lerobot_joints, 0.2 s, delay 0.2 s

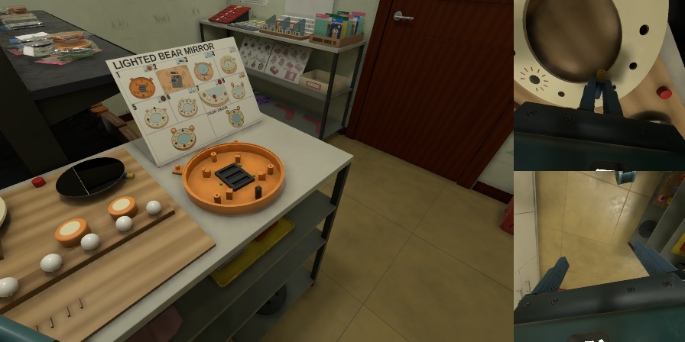R joints -9 116 23 120 -62 87 -143, 341 -338 208, 0 0 -100, 0 100 0, 110. L joints 95 103 -95 75 -92 89 -109, 257 697 66, -1 2 -100, 99 15 0, 13. Torso joints 309. Base. Head 17 39. Camera 111 25 448, 74 23 -63, 30 -96 0
{"right_j1.pos": -9.2, "right_j2.pos": 115.9, "right_j3.pos": 22.7, "right_j4.pos": 120.5, "right_j5.pos": -61.9, "right_j6.pos": 87.1, "right_j7.pos": -143.0, "right_grip.pos": 100, "left_j1.pos": 94.9, "left_j2.pos": 102.6, "left_j3.pos": -95.2, "left_j4.pos": 75.0, "left_j5.pos": -92.1, "left_j6.pos": 89.1, "left_j7.pos": -108.7, "left_grip.pos": 12, "t1.pos": 309.1, "forward.pos": 0.0, "left.pos": 0.0, "turn_left.pos": 0.0, "pan.pos": 17.2, "tilt.pos": 39.1}

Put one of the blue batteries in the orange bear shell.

{"right_j1.pos": -9.2, "right_j2.pos": 115.8, "right_j3.pos": 22.6, "right_j4.pos": 120.5, "right_j5.pos": -62.0, "right_j6.pos": 87.1, "right_j7.pos": -143.0, "right_grip.pos": 100, "left_j1.pos": 92.5, "left_j2.pos": 97.2, "left_j3.pos": -93.6, "left_j4.pos": 90.4, "left_j5.pos": -90.8, "left_j6.pos": 89.1, "left_j7.pos": -77.8, "left_grip.pos": 7, "t1.pos": 308.9, "forward.pos": 0.0, "left.pos": 0.1, "turn_left.pos": 0.0, "pan.pos": 17.2, "tilt.pos": 39.1}
